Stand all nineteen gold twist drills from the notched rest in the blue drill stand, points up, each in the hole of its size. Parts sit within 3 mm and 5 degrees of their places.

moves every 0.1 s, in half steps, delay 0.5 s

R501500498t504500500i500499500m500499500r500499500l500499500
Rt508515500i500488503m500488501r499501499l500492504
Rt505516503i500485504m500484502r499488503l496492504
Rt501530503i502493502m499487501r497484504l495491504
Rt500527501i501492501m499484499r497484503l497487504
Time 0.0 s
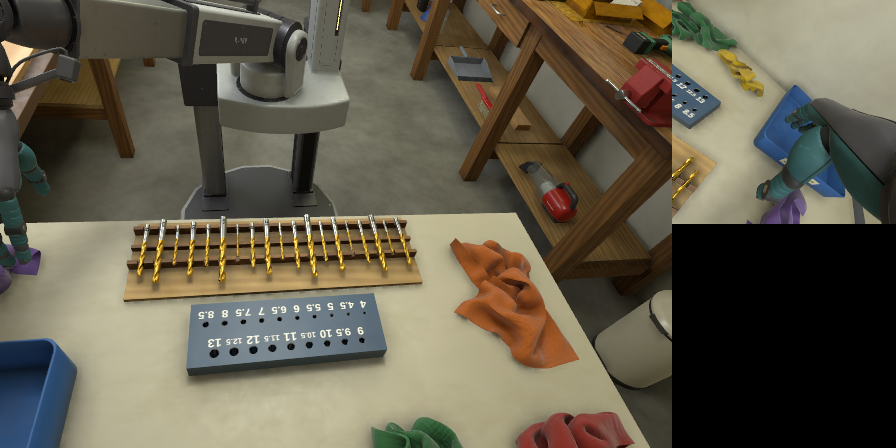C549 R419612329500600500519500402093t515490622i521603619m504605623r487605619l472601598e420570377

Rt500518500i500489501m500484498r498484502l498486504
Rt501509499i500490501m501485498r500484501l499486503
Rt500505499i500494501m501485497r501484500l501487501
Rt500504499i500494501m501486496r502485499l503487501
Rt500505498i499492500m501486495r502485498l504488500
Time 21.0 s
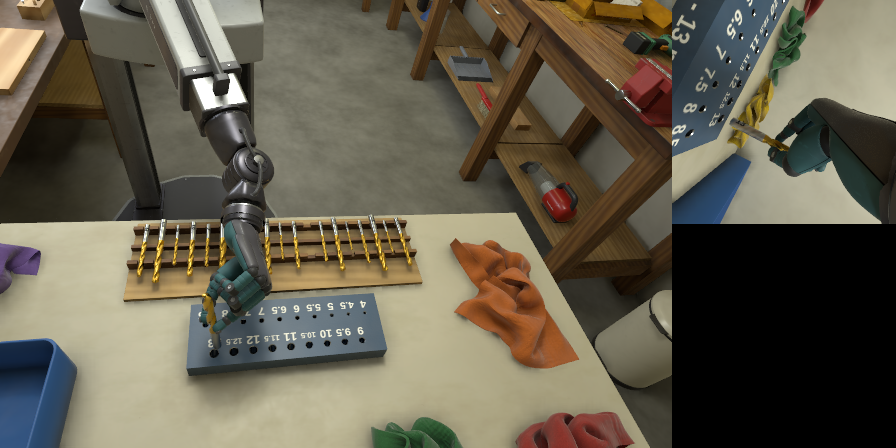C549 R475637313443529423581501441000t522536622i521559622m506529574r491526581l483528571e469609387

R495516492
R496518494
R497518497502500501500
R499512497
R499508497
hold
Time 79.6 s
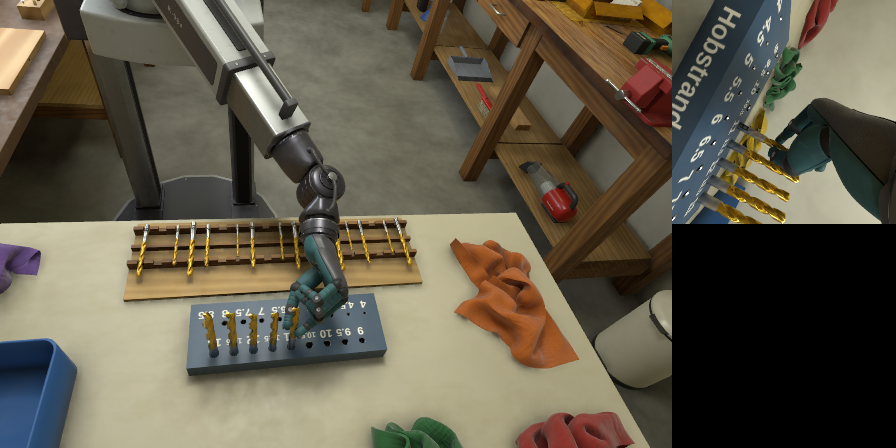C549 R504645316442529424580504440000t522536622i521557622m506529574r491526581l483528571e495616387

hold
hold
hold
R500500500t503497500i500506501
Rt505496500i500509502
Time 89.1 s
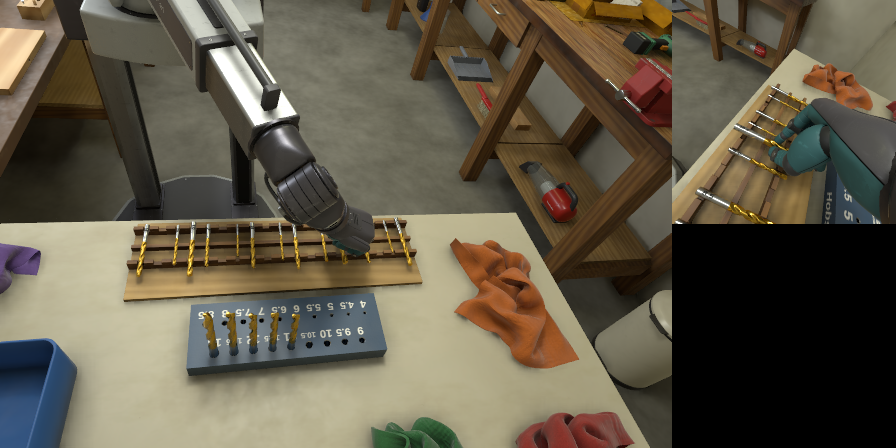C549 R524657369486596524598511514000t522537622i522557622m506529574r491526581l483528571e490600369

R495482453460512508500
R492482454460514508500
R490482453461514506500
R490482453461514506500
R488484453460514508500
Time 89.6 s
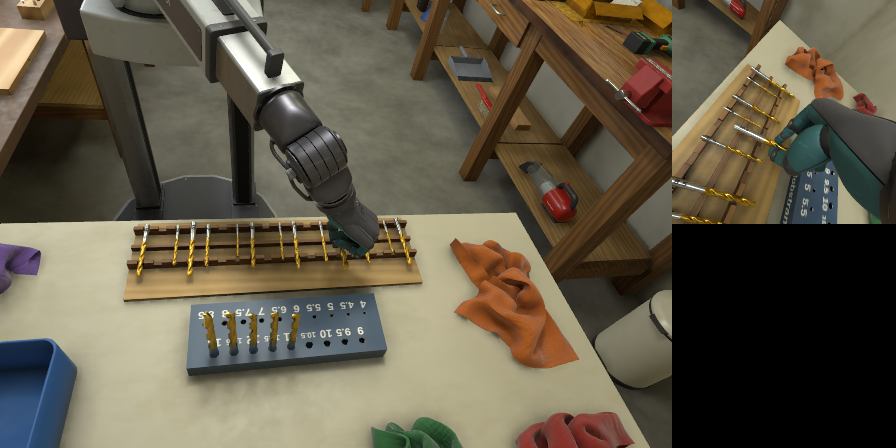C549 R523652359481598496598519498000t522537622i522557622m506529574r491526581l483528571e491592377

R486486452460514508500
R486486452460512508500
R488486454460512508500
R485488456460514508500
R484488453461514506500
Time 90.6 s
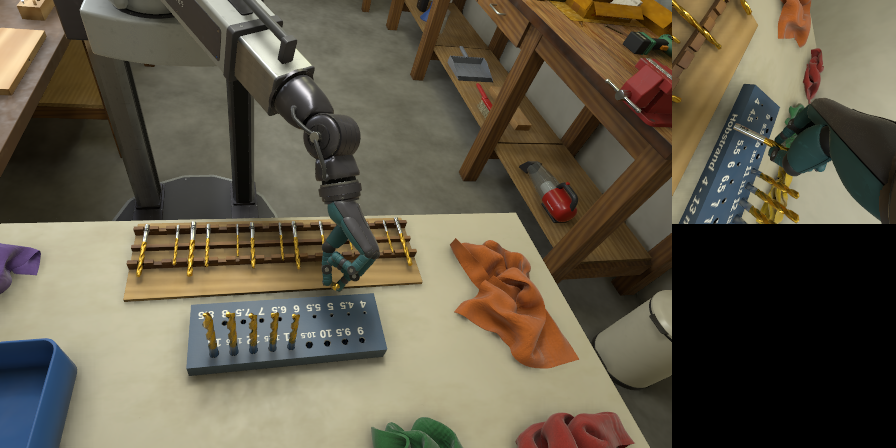C549 R518642333461571442590518461000t522537622i522557622m506529574r491526581l483528571e495593389

R492506477467512507500
R497506486474510505500
R498504493486504503500
R499502497
hold
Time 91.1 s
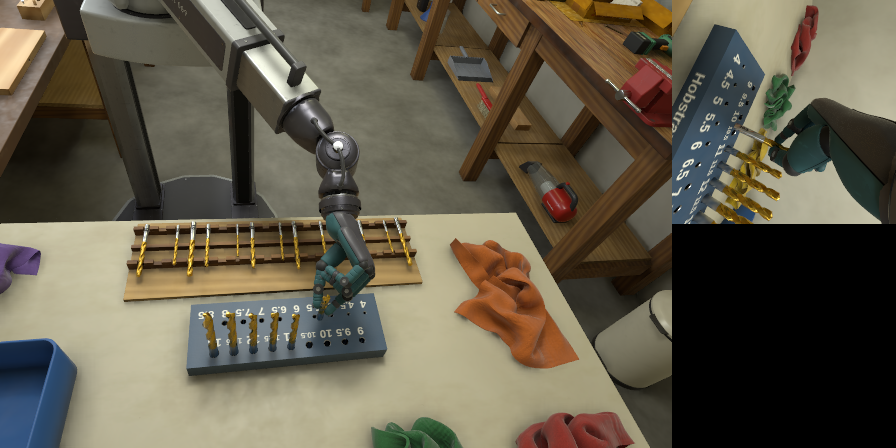C549 R514640323450549428585509448000t522537622i522557622m506529574r491526581l483528571e498603389

hold
R497502497498500499500
R494506493
R492512493497500501500
R494516493496500500500
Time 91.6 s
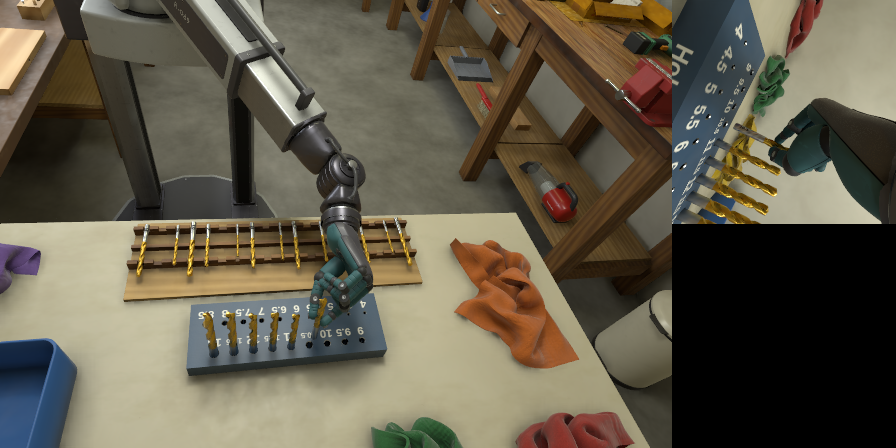C549 R513640318443530423581501441000t522537622i522557622m506529574r491526581l483528571e502612389

R495518496
R496516499
R498510499
R499506497
hold
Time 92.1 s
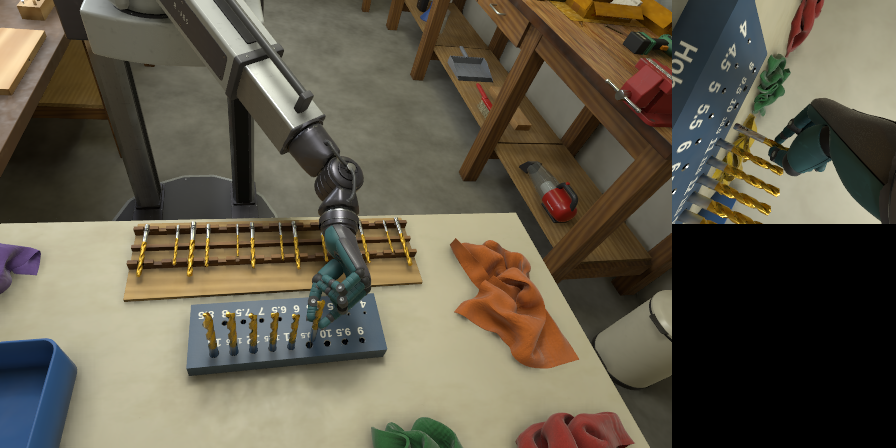C549 R512641318443529423581500441000t522537622i522557622m506529574r491526581l483528571e501614389

R498502499
R498500499
hold
hold
hold
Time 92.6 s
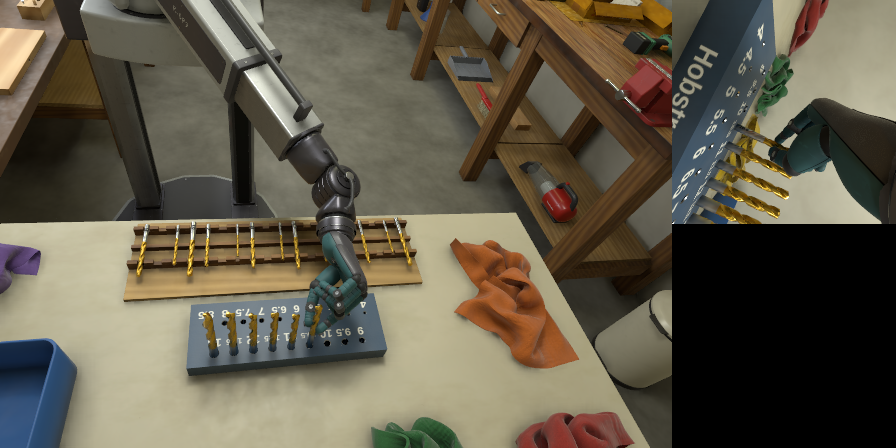C549 R511645318443527422581499441000t522537622i522557622m506529574r491526581l483528571e501617388

R499506497
R499512497503500499500
R499518497
R497520497
R497518497
R498512499
hold
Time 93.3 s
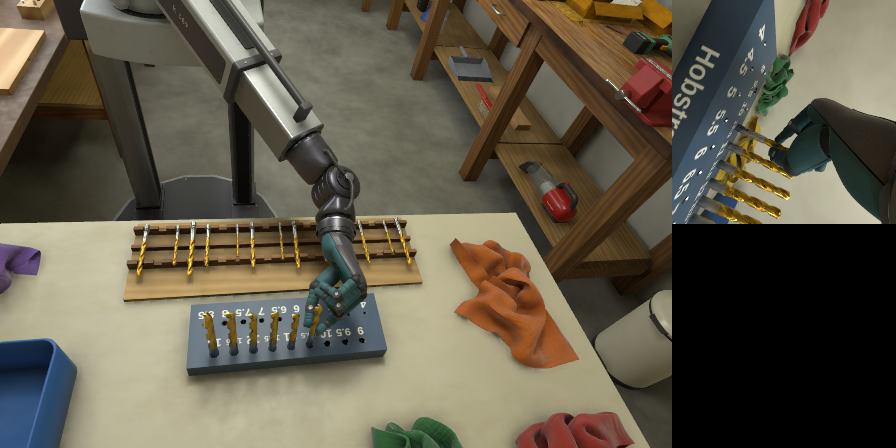C549 R511645317443527422581499441000t522537622i522557622m506529574r491526581l483528571e501618388

hold
hold
Rt503495500i500506501
Rt505493500i500509502
Rt506491499i500510501
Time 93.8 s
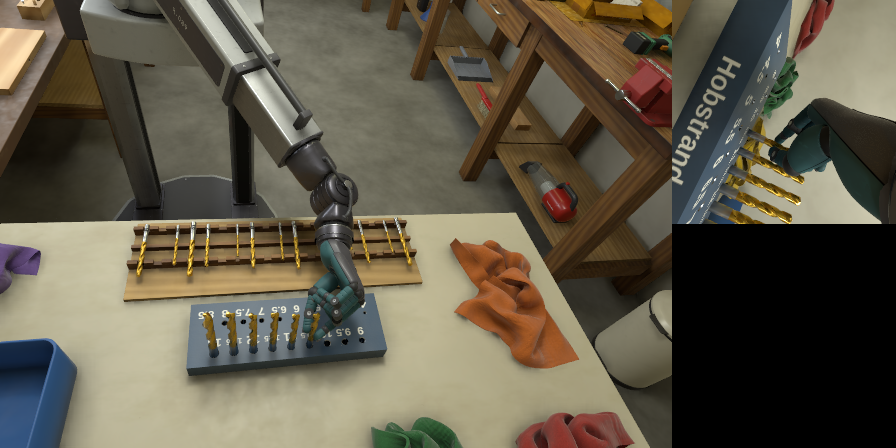C549 R511649317443529423581499441000t522537622i522557622m506529574r491526581l483528571e501621388

R499500497t501497500i500503501
Rt497502501i500497500
Rt495504501
Rt496504500i499496499
hold
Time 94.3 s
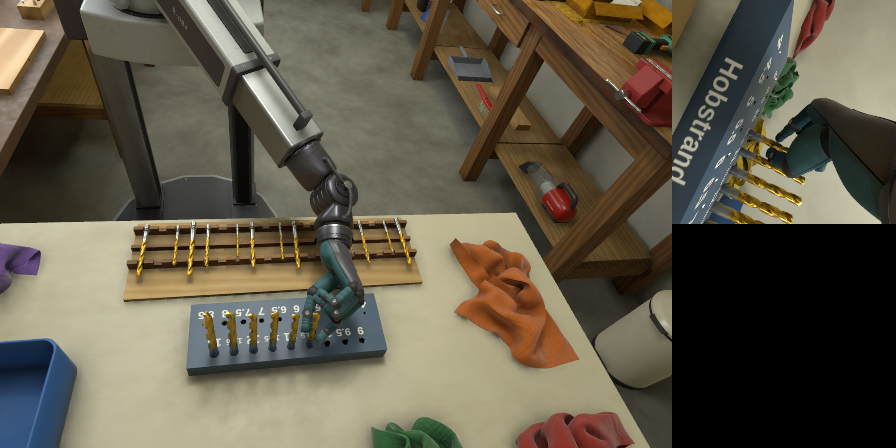C549 R511650317443529423581499441000t525532622i522564623m506529574r491526581l483528571e501621388

hold
hold
R504496506i500499500
R508492514503500499500
R501484524510496497500
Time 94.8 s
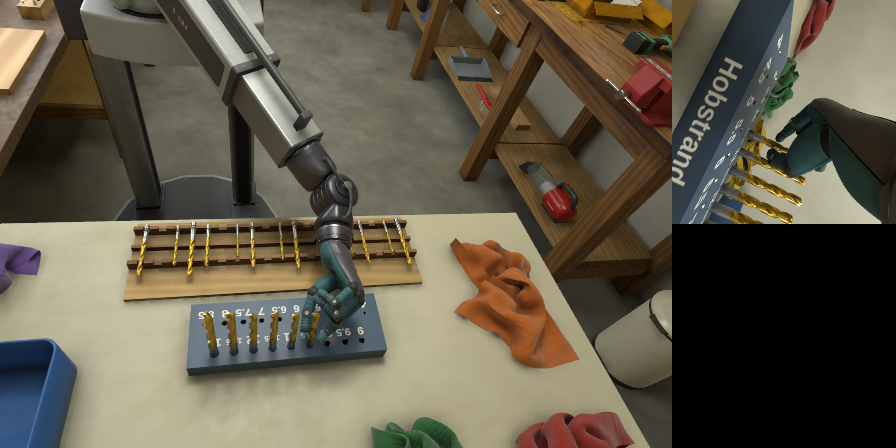C549 R511650317443529423581499441000t522533622i522562623m506529574r491526581l483528571e501621388

R487480534519492496500i500501500
R467482535528490494500
R452488529535488492500
R445492526538486491500i500499500
R445494522538484491500
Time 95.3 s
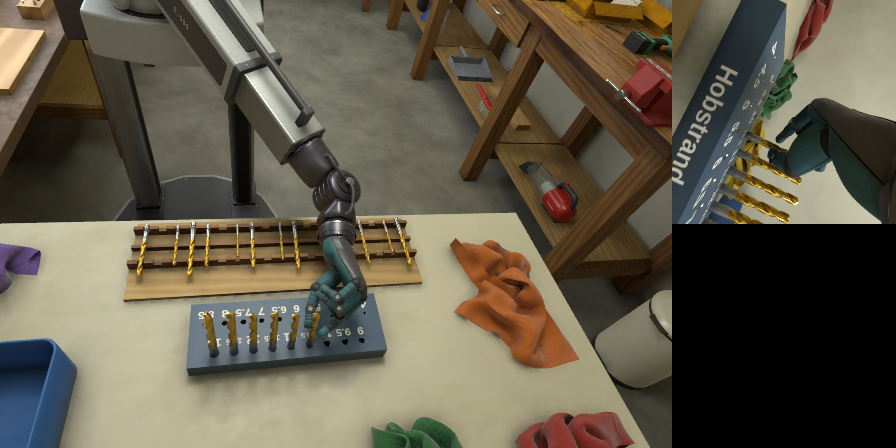C549 R513649319444530423581500441000t522534622i521560622m506529574r491526581l483528571e502620389

R445496520538484491500i500499500
R444496517537486493500i500501500
R442498516537486493500
R442498516538486491500
R440500516540484492500
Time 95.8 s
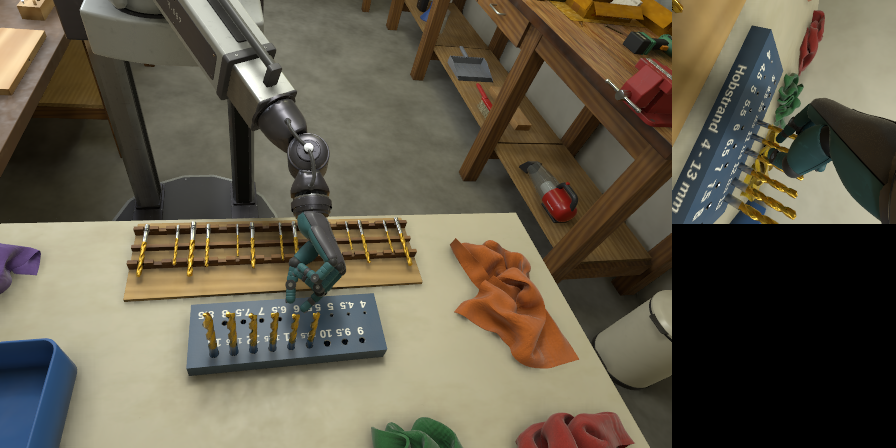C549 R503646328454553429587510451000t522534622i521561622m506529574r491526581l483528571e488606393

R440502517540484492500i500499500
R436504520540484492500
R436504522537484493500
R432508527539484494500i500501500
R430510531540486492500
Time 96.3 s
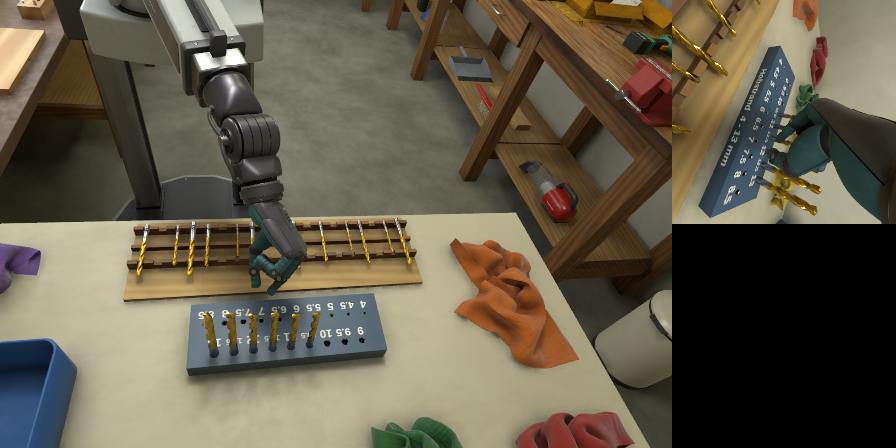C549 R489646333467577445593516467000t522534622i521561622m506529574r491526581l483528571e469595389

R431512535540486492500
R431514540539486494500i500499500
R434518543539484494500
R440524543539484494500i500499500
R453532538541486494500i500501500
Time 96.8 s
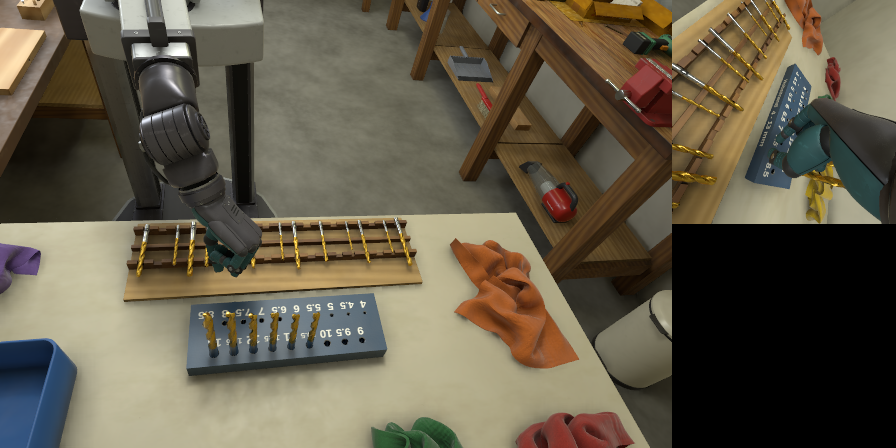C549 R473647341480593470598517487000t522534622i521561622m506529574r491526581l483528571e450589380

R469538531540486496500
R484532520534488496500
R492522514527490497500
R497510507515494499500i500499500
hold
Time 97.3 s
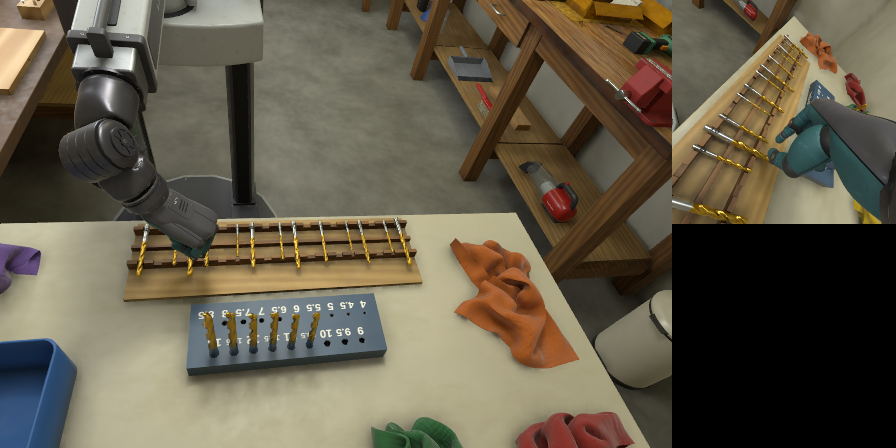C549 R457652353490599499599511505000t522534622i521560622m506529574r491526581l483528571e433592373

R498502499
Ri500501500
Ri500501500
R499506502
R500512504i500499500
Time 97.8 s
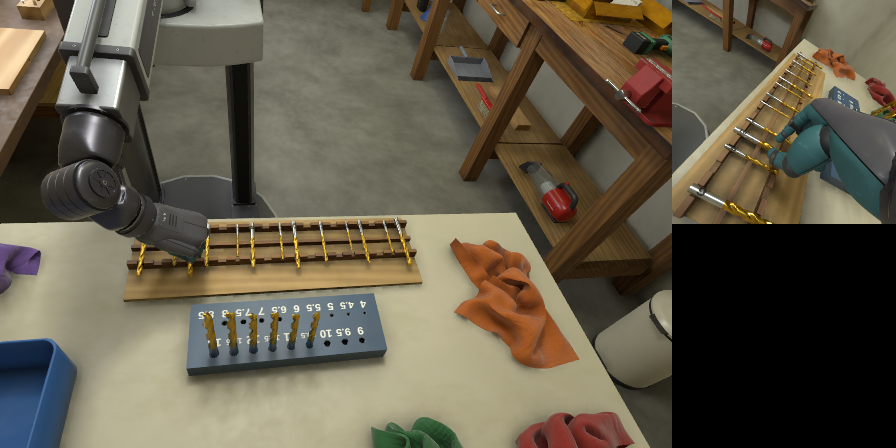C549 R454657358492598520599505515000t522534622i521561622m506529574r491526581l483528571e429600364

R500522504
R500528504503500499500i500500501
R499524502
R498516499
hold
hold
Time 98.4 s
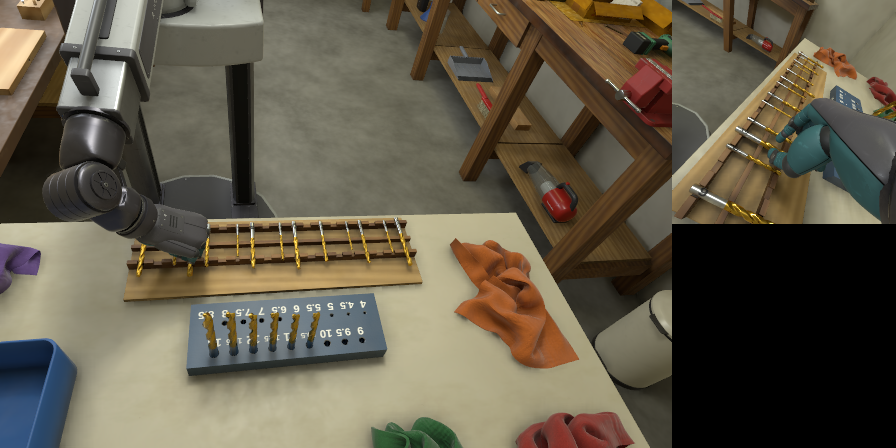C549 R454658358492598520599505515000t522534622i521561622m506529574r491526581l483528571e429601364

hold
Rt500504501i500494499
hold
Rt500503500
Rt500503499i500495499
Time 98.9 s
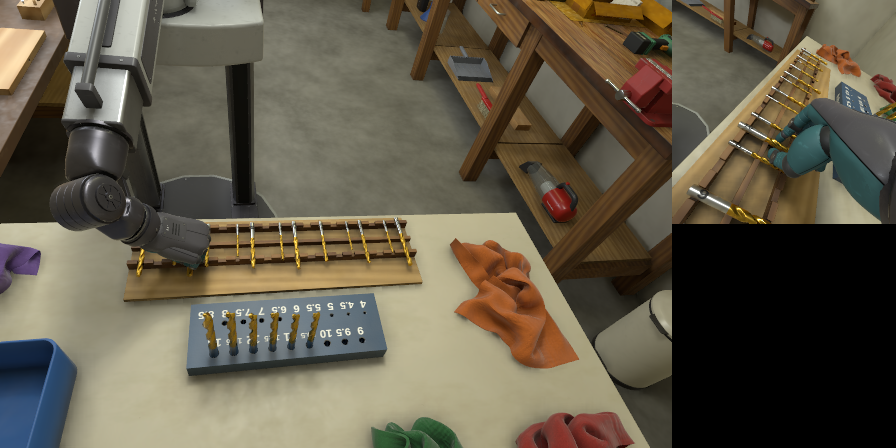C549 R454663359492597521599505515000t522534622i521561623m506529574r491526581l483528571e429606364

Rt500505498i500493498
Rt500507497i500491497
Rt500508497i499490497
Rt500509496i499492497
Rt500510496
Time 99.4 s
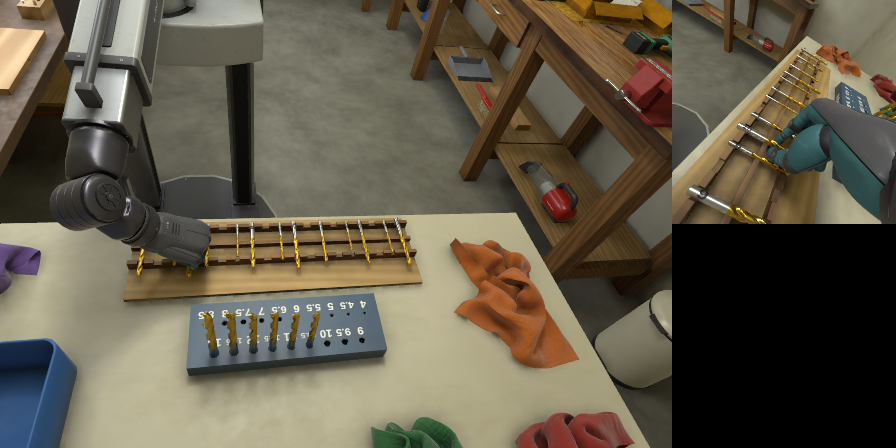C549 R454663359492597521599505515000t522536623i521558622m506529574r491526581l483528571e429605364

hold
R499500497
hold
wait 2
R500498500
R500494500
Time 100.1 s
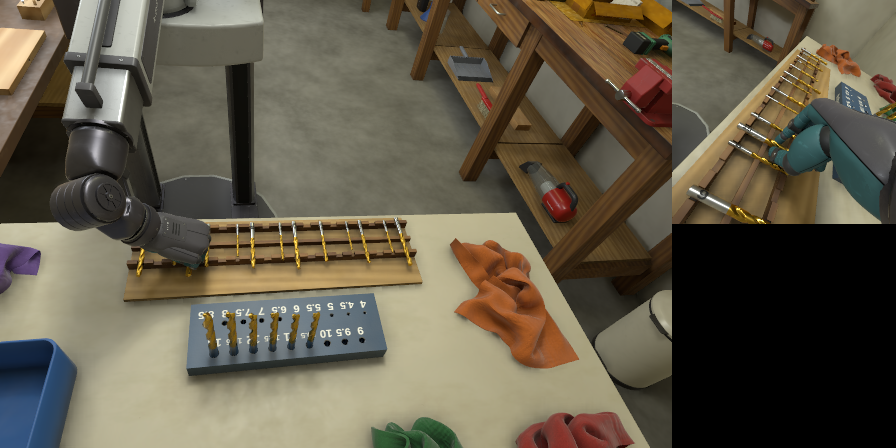C549 R454663359492597521599505515000t521537622i521557622m506529574r491526581l483528571e429606364

R499492497
R499486497
R498480499
R500474500
R500474500
R501482498
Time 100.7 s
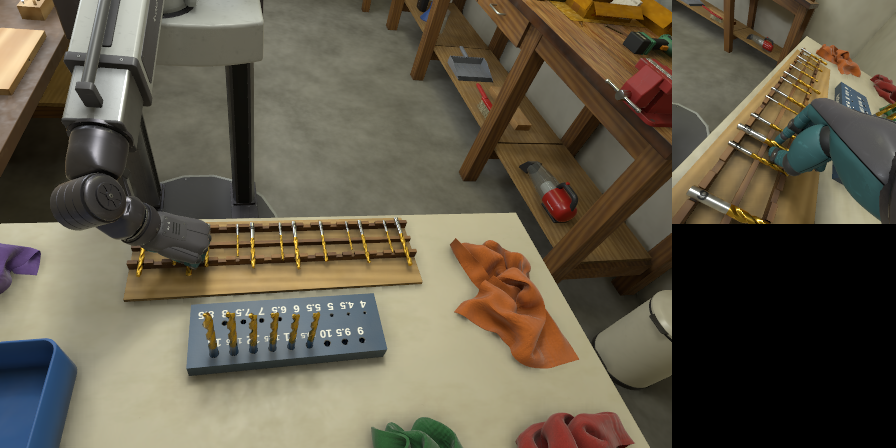C549 R454663359492597521599505515000t521537622i521557622m506529574r491526581l483528571e429605364

hold
hold
R498500499
R499498497
R503490493490504503500
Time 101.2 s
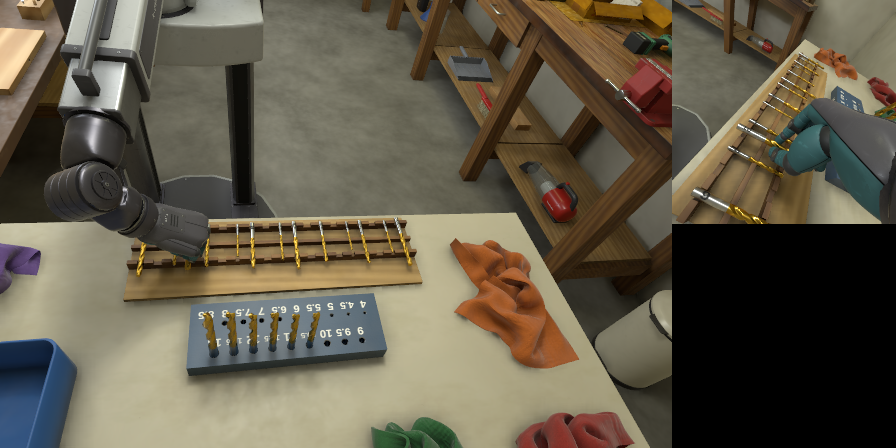C549 R454658359492597521599505515000t521537622i521557622m506529574r491526581l483528571e429601364

R511480487481508505500
R531472480472512506500
R552470471467512507500
R567472466463514507500
R571476465462514509500
R572480468463514507500
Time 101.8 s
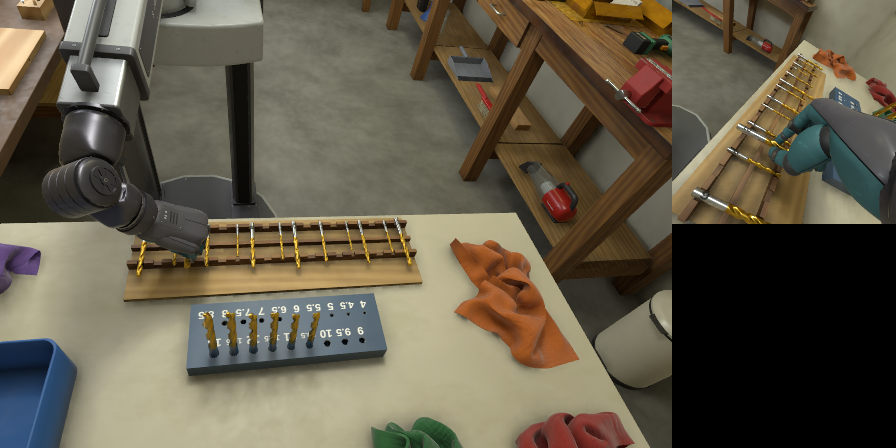C549 R455656359492598519599506514000t521537622i521557622m506529574r491526581l483528571e430599365

R573482466463514507500
R573484466462514509500
R574486469462514509500
R574486470463514507500
R571488472463514507500
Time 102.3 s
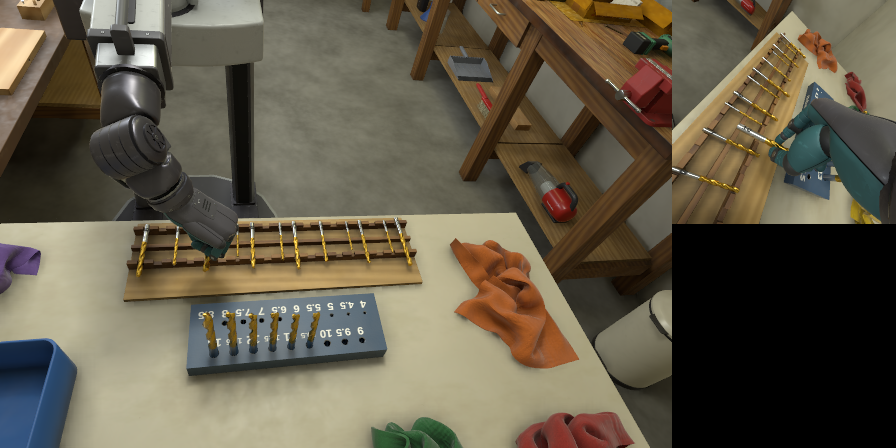C549 R468649351485598492599515500000t521537622i521557622m506529574r491526581l483528571e442590374

R569490471463514507500
R570490469463514507500
R568492468463514507500
R568492468460514508500
R565494465462512509500
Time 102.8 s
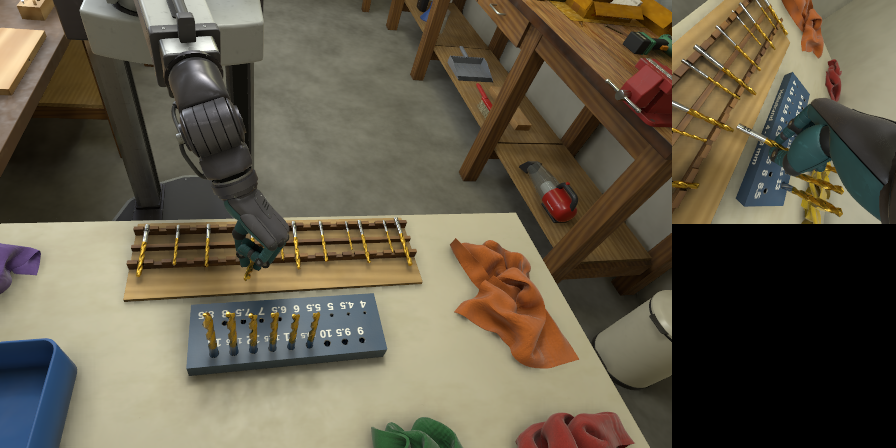C549 R486645341474589464596521481000t521537622i521557622m506529574r491526581l483528571e462588383

R564496462462512509500
R561498459462514509500
R554500459463514507500
R543504461462514509500
R529504464462512509500
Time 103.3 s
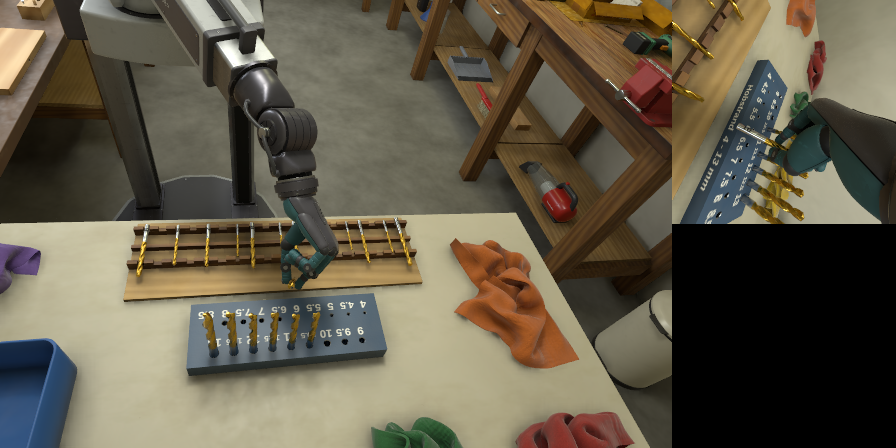C549 R504642333461571441591518463000t521537622i521557622m506529574r491526581l483528571e482592389

R516506474467510507500
R506506483477508504500
R501504492488504504500
hold
R496500499500500500500
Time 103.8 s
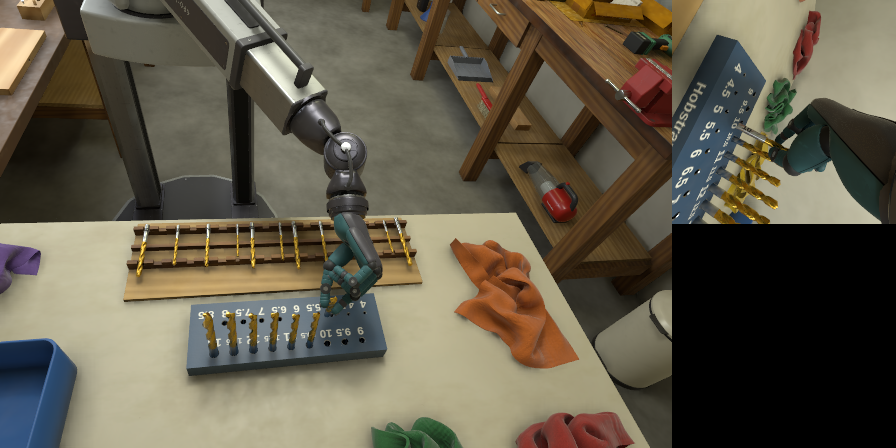C549 R518640323449546427584511447000t521537622i521557622m506529574r491526581l483528571e503604389

hold
R496500499500500500500
R496502499496500500500
R496506499493500502500
R494514498491500501500
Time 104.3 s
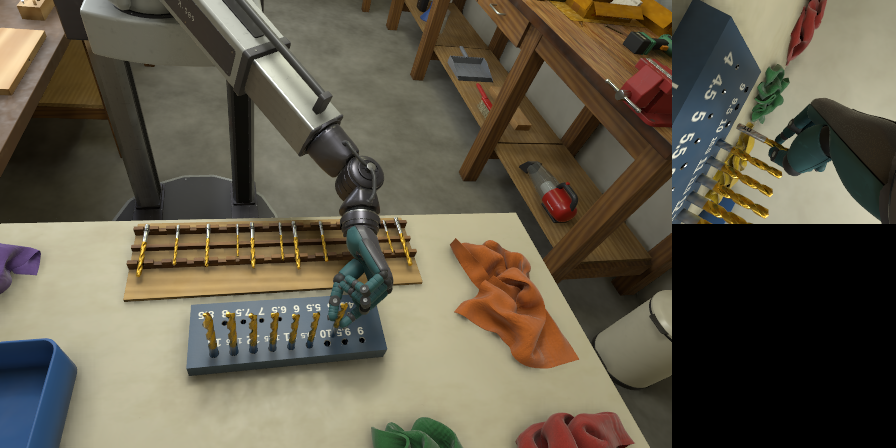C549 R520641319443530424581504441000t521537622i521557622m506529574r491526581l483528571e509612388

R493518497489502500500
R494518498491502501500
R498516499
R499510497
R499506497
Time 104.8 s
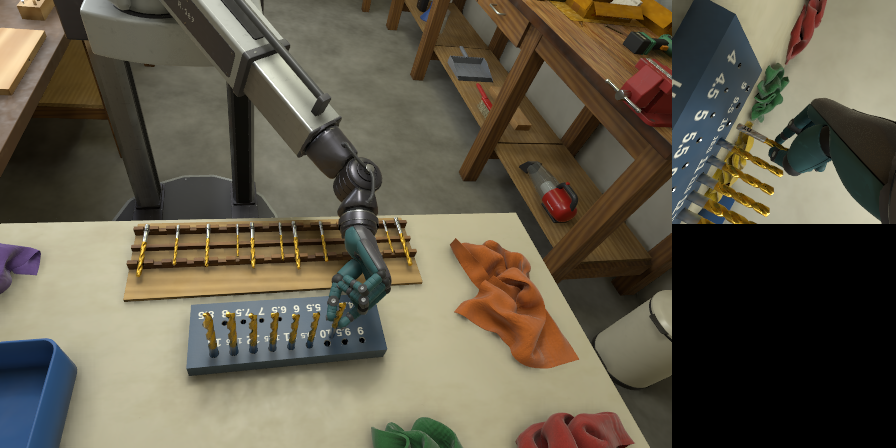C549 R520641319443528423581503441000t521537622i521557622m506529574r491526581l483528571e508614389

hold
hold
hold
R498506499
R499512497501500498500
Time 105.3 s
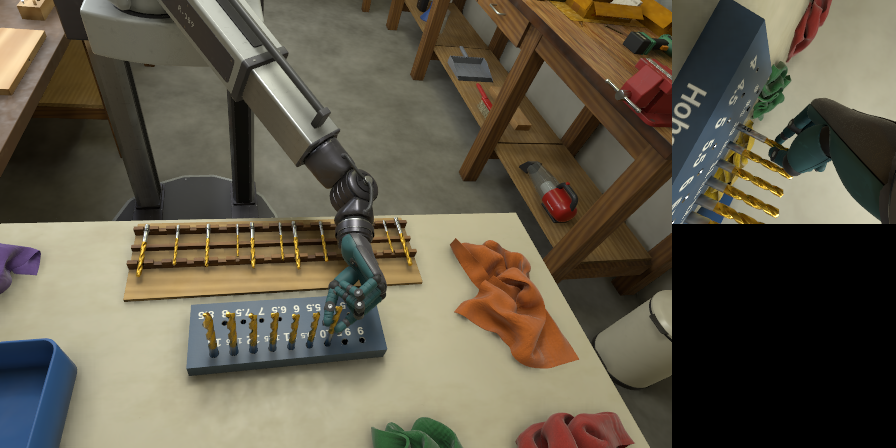C549 R519645319442523422580500440000t521537622i521557622m506529574r491526581l483528571e508620389

R499518497
R496520499
R496518499
R499512497
hold
hold
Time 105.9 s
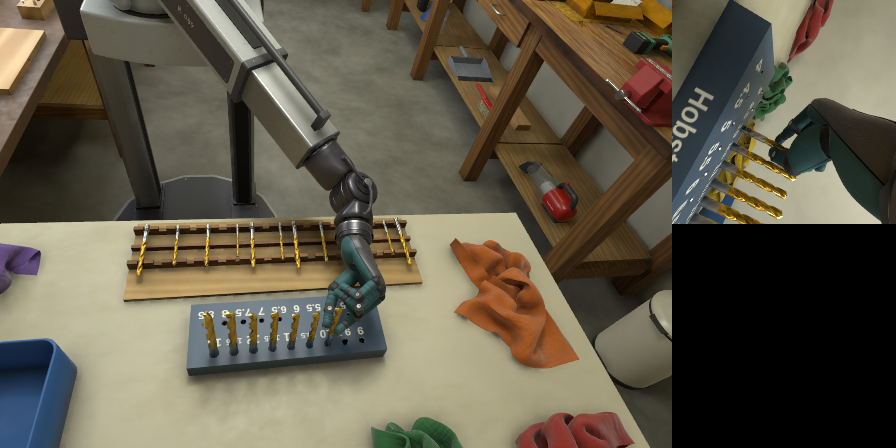C549 R519647319442523422580500440000t521537622i521557622m506529574r491526581l483528571e509621389

hold
R498500499t503495500i500504501
Rt505493499i500506501
Rt507492499i500508501
Rt502497500i500503500
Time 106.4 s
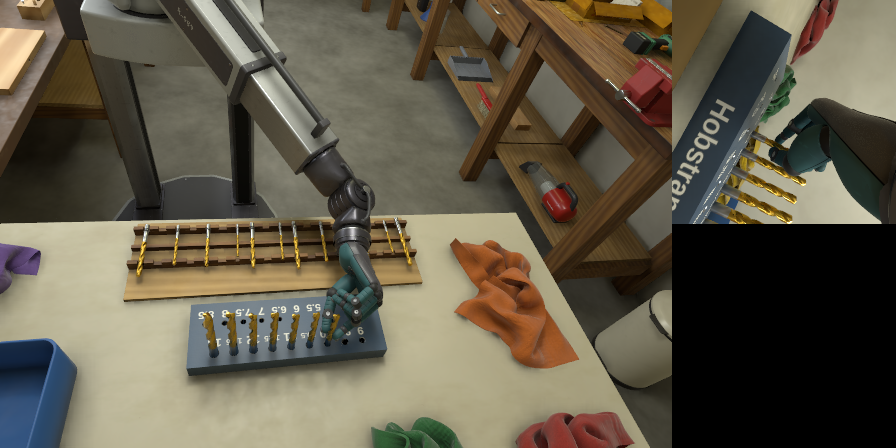C549 R519651318442523422580499440000t521537622i521557622m506529574r491526581l483528571e509624389

Rt497502501i500498500
Rt495504501
Ri500497500
Rt498502500
hold
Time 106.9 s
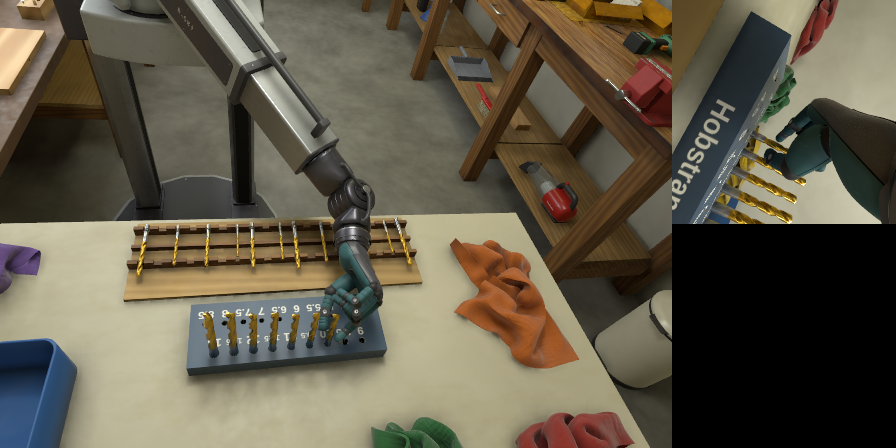C549 R519651319442523422580499440001t527530621i521564623m506529574r491526581l483528571e509624389

hold
R502496505
R508492512503500499500
R517486524510496497500
R526482533519492495500
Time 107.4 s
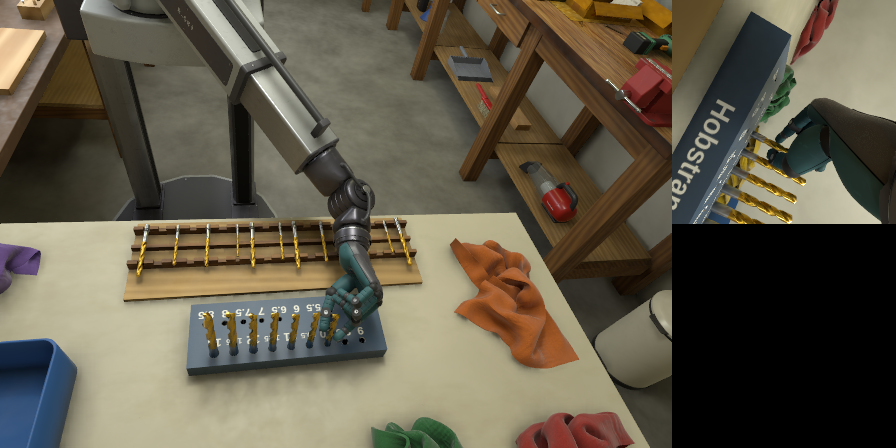C549 R519651319442523422580499440000t522533622i521560622m506529574r491526581l483528571e509624389

R532482540528490494500
R534486539533488493500
R534490539538486491500
R534492539538486491500
R535492542538488491500
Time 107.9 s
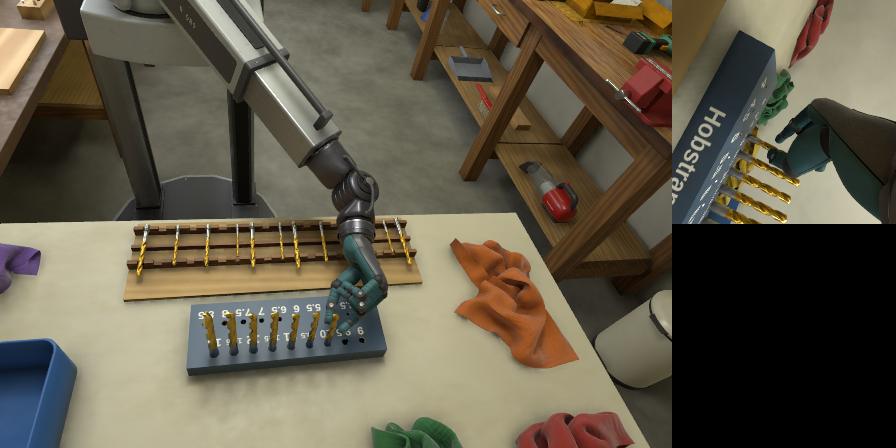C549 R522649322444528422581501442000t522534622i521560622m506529574r491526581l483528571e509622391

R535496542538488491500
R534498539538486491500
R534498539538486491500
R532500540538486491500
R532500540538488491500
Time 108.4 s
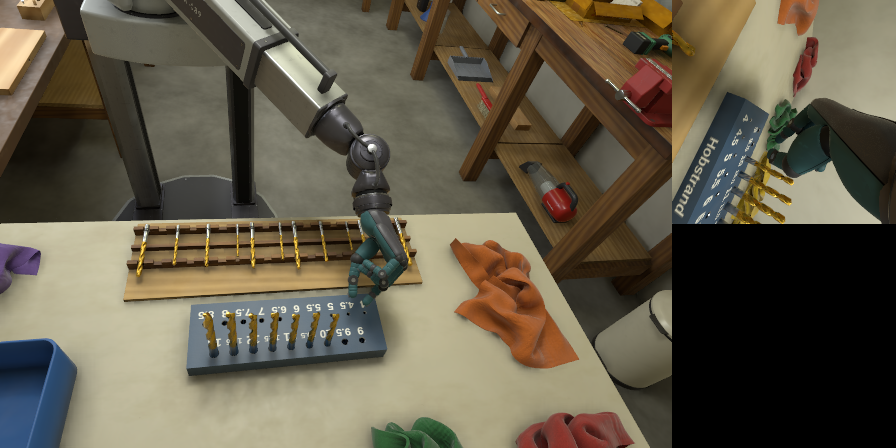C549 R531647334455554429587512453000t522534622i521560622m506529574r491526581l483528571e510607395

R532502540538488491500
R532502540538488491500
R529504541540486490500
R528506543540486490500
R528508543540486492500
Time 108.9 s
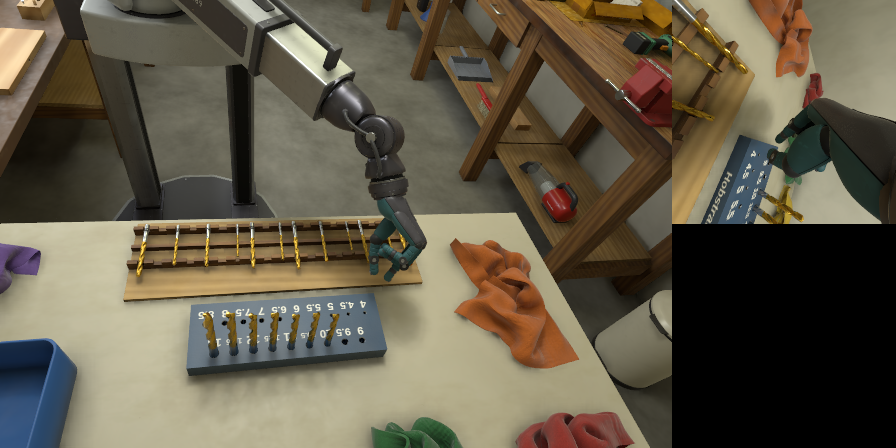C549 R541647345467577446593518469000t522534622i521560622m506529574r491526581l483528571e512596394

R527510542538488491500
R525514542538488491500
R522516543540488492500
R520522542540486492500
R515526538539488494500
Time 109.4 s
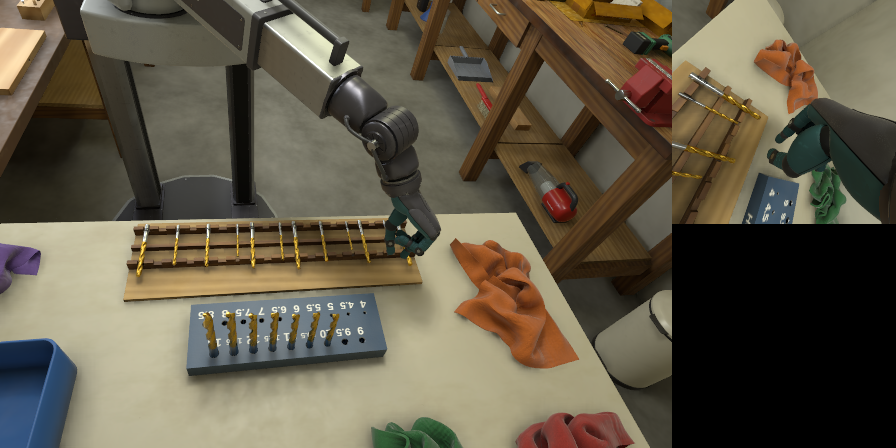C549 R549648356478592469597518485000t522534622i521560622m506529574r491526581l483528571e514591389

R508530529539488494500
R502530518537488493500
R498526506533490493500
R496518499526492495500
R497510497
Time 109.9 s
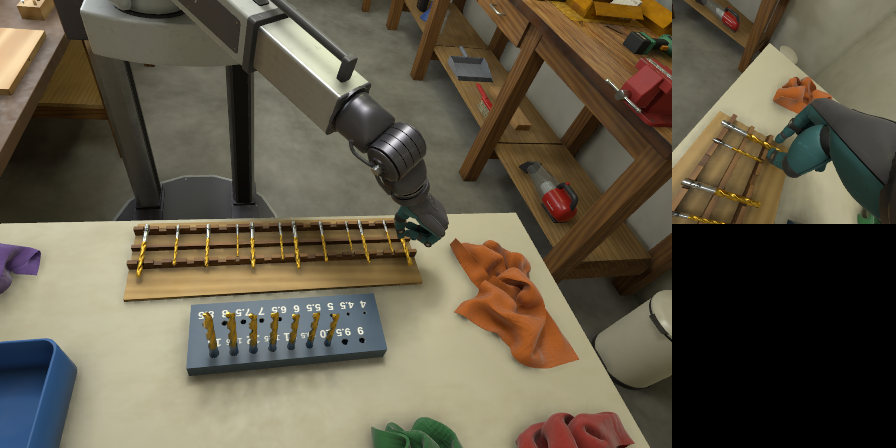C549 R557653371488599502599512504000t522534622i521560622m506529574r491526581l483528571e517593382

R498504499504498500500
R498500499
hold
hold
hold
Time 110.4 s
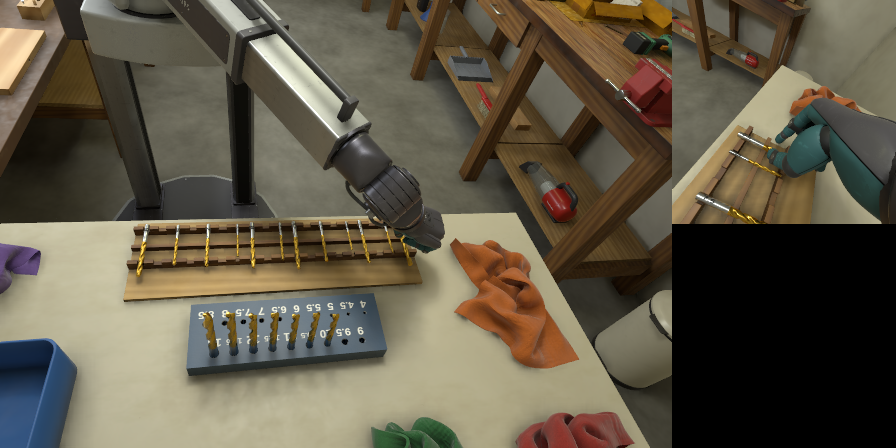C549 R558658375492596527599504515000t522534622i521560622m506529574r491526581l483528571e518603372

R497504497
R498510495
R498518493
R498522495
R497520497498500499500
R498512499
R498506499
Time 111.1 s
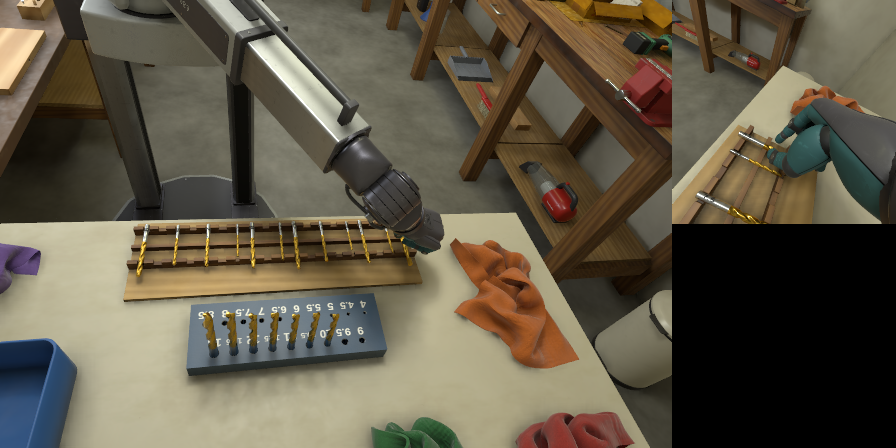C549 R558659375491596528599504515000t522534622i521560622m506529574r491526581l483528571e518604370

hold
hold
hold
R499498497
hold
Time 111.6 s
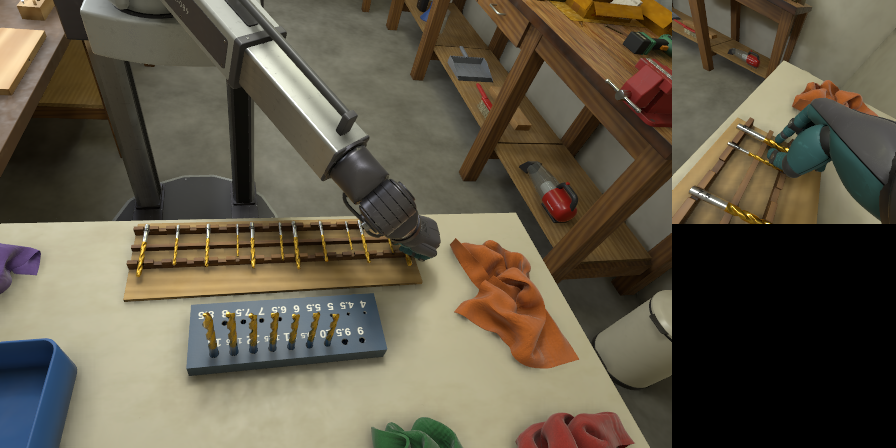C549 R558664374492596527599504515000t522534622i521560622m506529574r491526581l483528571e518608370

hold
R498498499
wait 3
Rt500506500i500496499
hold
Ri500496499
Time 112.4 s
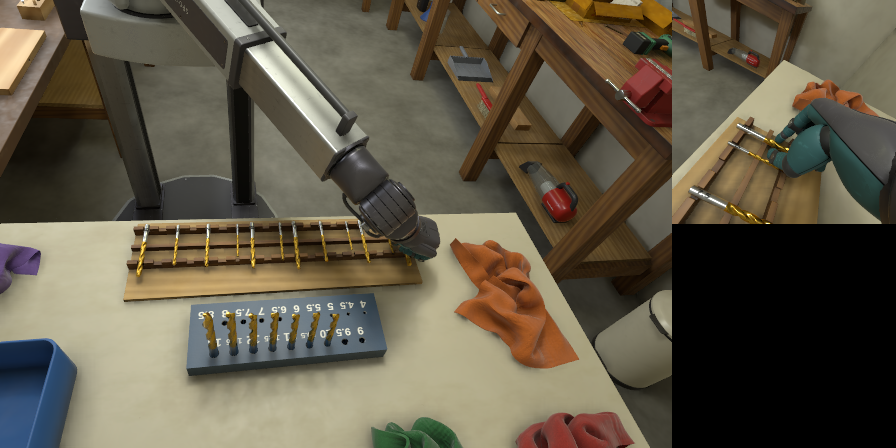C549 R558664374492596527599504515000t522534622i521560622m506529574r491526581l483528571e518608370

Rt499505499i499493498
Rt499507498
Rt499509498i499493498
Rt499510497i500493498
Rt500512496i500492498
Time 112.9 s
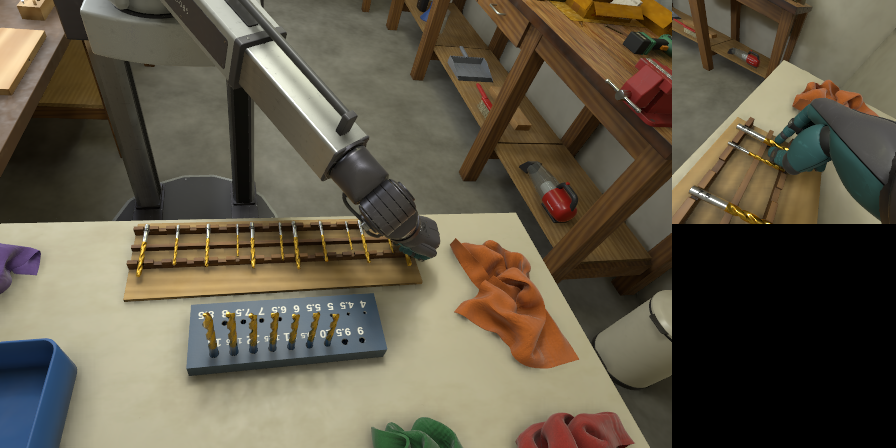C549 R558664374492596527599504515000t522537623i521558622m506529574r491526581l483528571e518608370

Rt501512495
hold
hold
hold
hold
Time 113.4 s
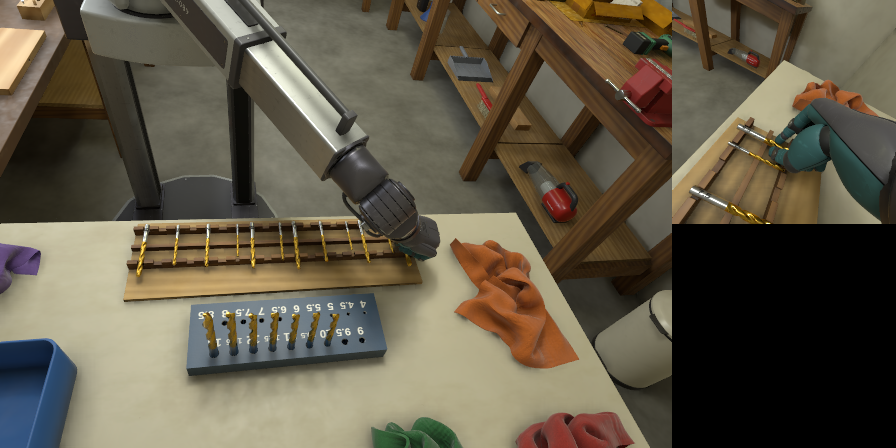C549 R558664374492596527599504515000t521538623i521558622m506529574r491526581l483528571e518608370

R499496497
R499492497
R498484499
R498478499
R498472499
R498474499
